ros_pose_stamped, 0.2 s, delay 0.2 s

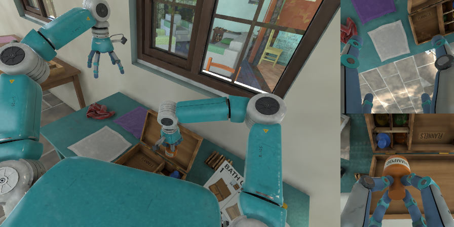R 392 -49 258, 25 -11 -96, 91 36 20, 20, tips 0 -17 123, 17 0 123, 0 16 123, -16 0 123. L 500 282 506, 0 0 -100, 0 -100 0, 126, tips 0 73 123, 73 0 123, 0 -73 123, -73 0 123. Base. Camera -104 -91 811, 78 10 -61, 20 -97 10
right_pose: {position: {x: 0.3919, y: -0.0495, z: 0.2579}, orientation: {x: 0.567, y: 0.812, z: 0.027, w: 0.135}}
right_gripper: {position: 0.0195}
right_thumb: {thumb_x: 0.0000, thumb_y: -0.0174, thumb_z: 0.1228}
right_index: {index_x: 0.0167, index_y: 0.0000, index_z: 0.1232}
right_middle: {middle_x: 0.0000, middle_y: 0.0155, middle_z: 0.1230}
right_ring: {ring_x: -0.0164, ring_y: 0.0000, ring_z: 0.1226}
left_pose: {position: {x: 0.4998, y: 0.2818, z: 0.5062}, orientation: {x: -1.000, y: -0.001, z: 0.002, w: 0.000}}
left_gripper: {position: 0.1261}
left_thumb: {thumb_x: 0.0000, thumb_y: 0.0727, thumb_z: 0.1231}
left_index: {index_x: 0.0728, index_y: 0.0000, index_z: 0.1231}
left_middle: {middle_x: 0.0000, middle_y: -0.0728, middle_z: 0.1231}
left_ring: {ring_x: -0.0728, ring_y: 0.0000, ring_z: 0.1231}
base: {forward: 0.0000, left: 0.0000, turn_left: 0.000}

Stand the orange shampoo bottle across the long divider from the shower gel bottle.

right_pose: {position: {x: 0.3968, y: -0.0377, z: 0.1811}, orientation: {x: 0.566, y: 0.813, z: 0.029, w: 0.135}}
right_gripper: {position: 0.0046}
right_thumb: {thumb_x: 0.0000, thumb_y: -0.0036, thumb_z: 0.1159}
right_index: {index_x: -0.0034, index_y: -0.0030, index_z: 0.1122}
right_middle: {middle_x: 0.0020, middle_y: -0.0035, middle_z: 0.1130}
right_ring: {ring_x: 0.0016, ring_y: -0.0030, ring_z: 0.1131}
left_pose: {position: {x: 0.4995, y: 0.2818, z: 0.5062}, orientation: {x: -1.000, y: -0.001, z: 0.002, w: 0.000}}
